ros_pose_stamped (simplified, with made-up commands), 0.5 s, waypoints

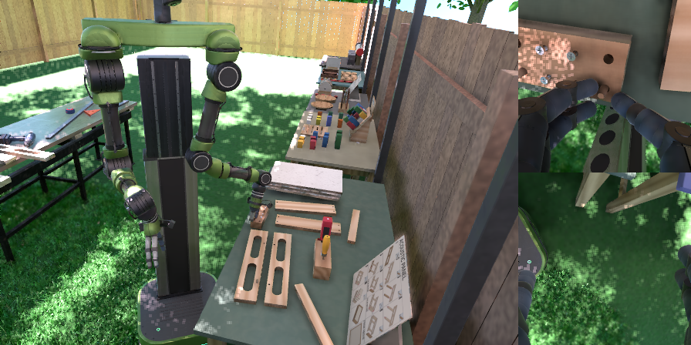R 425 -93 989, 33 9 -94, 92 -27 29, 126, tips 0 -75 146, 12 74 147, -12 74 147. L 62 387 838, -26 1 -97, 82 -52 -23, 12, tips 0 15 145, 12 -14 147, -12 -14 147. Base. Camera 1468 -78 1867, -84 29 -46, 30 95 6
right_pose: {position: {x: 0.4246, y: -0.0933, z: 0.9889}, orientation: {x: 0.782, y: 0.599, z: 0.162, w: 0.064}}
right_gripper: {position: 0.1261}
right_thumb: {thumb_x: 0.0000, thumb_y: -0.0748, thumb_z: 0.1456}
right_index: {index_x: 0.0115, index_y: 0.0736, index_z: 0.1467}
right_middle: {middle_x: -0.0115, middle_y: 0.0736, middle_z: 0.1467}
left_pose: {position: {x: 0.0622, y: 0.3866, z: 0.8375}, orientation: {x: -0.865, y: -0.485, z: 0.110, w: 0.069}}
left_gripper: {position: 0.0121}
left_thumb: {thumb_x: 0.0000, thumb_y: 0.0148, thumb_z: 0.1453}
left_index: {index_x: 0.0115, index_y: -0.0144, index_z: 0.1469}
left_middle: {middle_x: -0.0115, middle_y: -0.0144, middle_z: 0.1469}
base: {forward: 0.0000, left: 0.0000, turn_left: 0.000}

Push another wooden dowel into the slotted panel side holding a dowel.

right_pose: {position: {x: 0.4244, y: -0.0926, z: 0.9892}, orientation: {x: 0.782, y: 0.599, z: 0.162, w: 0.064}}
left_pose: {position: {x: 0.0588, y: 0.3870, z: 0.8357}, orientation: {x: -0.865, y: -0.485, z: 0.112, w: 0.070}}
left_gripper: {position: 0.0146}
left_thumb: {thumb_x: 0.0000, thumb_y: 0.0168, thumb_z: 0.1463}
left_index: {index_x: 0.0115, index_y: -0.0146, index_z: 0.1469}
left_middle: {middle_x: -0.0115, middle_y: -0.0145, middle_z: 0.1468}
base: {forward: -0.0001, left: 0.0001, turn_left: 0.000}
